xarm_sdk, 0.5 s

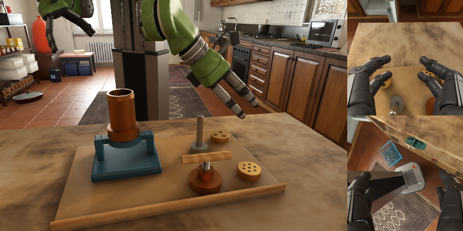R 267 -4 258, -18 43 -88, 89 -31 -33, 126, tips 18 -74 147, 18 74 147, -18 74 147, -18 -74 147. L 339 622 149, -40 57 -72, 83 56 -1, 55, tips 18 35 146, 18 -35 147, -18 -35 147, -18 35 147. Base. Camera 849 721 328, -81 -44 -39, -48 88 0
right.set_servo_cartesian([266.5, -4.1, 257.7, -159.5, -19.3, 64.1])
right.set_gripper_position(850)
right.move_thumb(18.4, -73.8, 146.7)
right.move_index(18.4, 73.7, 146.7)
right.move_middle(-18.4, 73.7, 146.7)
right.move_ring(-18.4, -73.6, 146.7)
left.set_servo_cartesian([338.7, 621.7, 148.7, -179.5, -44.3, 123.9])
left.set_gripper_position(368)
left.move_thumb(18.3, 35.2, 146.2)
left.move_index(18.4, -35.4, 146.7)
left.move_middle(-18.4, -35.0, 146.7)
left.move_ring(-18.4, 34.6, 146.6)
base.move(0.0, 0.0, 0.0)

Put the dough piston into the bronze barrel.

right.set_servo_cartesian([266.5, -4.0, 257.7, -159.5, -19.3, 64.1])
left.set_servo_cartesian([339.8, 624.6, 152.5, -191.3, -40.8, 138.4])
left.set_gripper_position(275)
left.move_thumb(18.3, 26.2, 146.1)
left.move_index(18.4, -25.4, 146.7)
left.move_middle(-18.4, -30.0, 146.7)
left.move_ring(-18.4, 29.6, 146.6)
base.move(0.0, -0.1, 0.0)
